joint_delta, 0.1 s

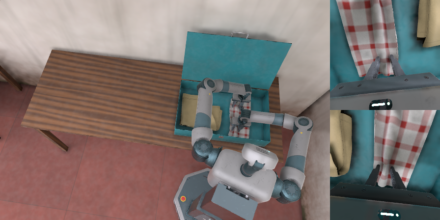R joints 86 4 -112 100 81 -69 80, 487 75 820, 0 0 -100, 32 -95 0, 39. L joints 88 23 -113 81 91 -66 -103, 674 141 820, 0 0 -100, -33 95 0, 39. Torso joints 733. Base. Camera -368 256 2601, 38 19 -91, 46 -89 1

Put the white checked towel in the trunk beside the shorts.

R499495500497498500503505 L499505500504499501497506
